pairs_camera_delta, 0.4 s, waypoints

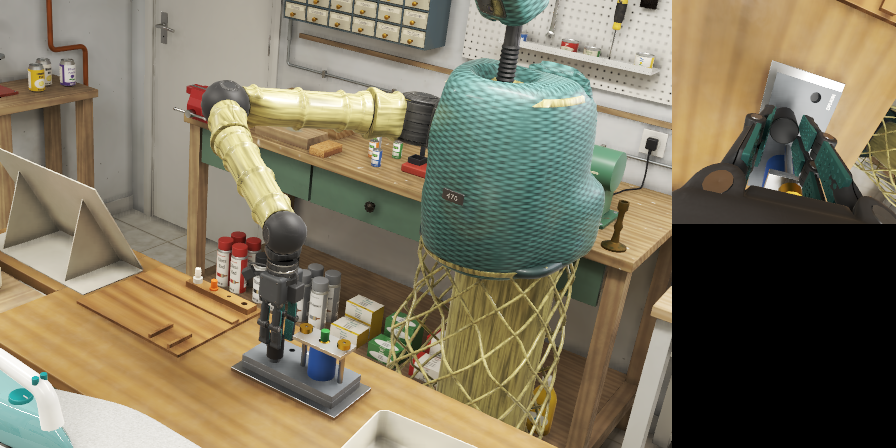R -123 228 1816, -9 91 39, 56 -28 78, 33. Camera 1042, 9 -91 -39

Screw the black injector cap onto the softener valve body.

position x=-1 y=+6 z=+2 grip=-6
